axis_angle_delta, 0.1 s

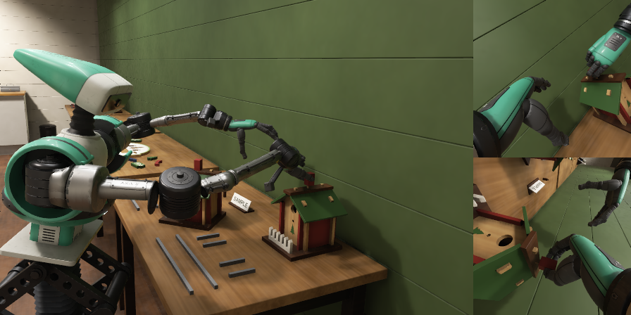R 726 111 230, 79 33 -52, -39 92 0, 19, tips 15 29 124, 23 62 125, 6 63 125, -11 42 56, -22 42 51. L 593 281 289, 54 -8 -84, -83 12 -55, 96, tips 15 18 120, 21 -111 122, 4 -111 123, -13 -112 119, -28 -109 99. Base. Camera 436 -1114 576, 5 97 -23, 100 -5 2

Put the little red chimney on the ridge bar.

right position: -0.1 -0.1 -0.3; gripper: 0.4; thumb: 0.1 1.8 -0.5; index: -0.1 -0.9 -0.3; middle: 0.0 -0.8 -0.3; ring: 0.0 0.0 0.0; little: 0.0 0.0 0.0
left position: 0.0 0.0 0.0; thumb: 0.0 0.1 0.0; index: 0.0 0.0 0.0; middle: 0.0 0.0 0.0; ring: 0.0 0.0 0.0; little: 0.0 0.0 0.0
base: 0.0 0.0 0.0
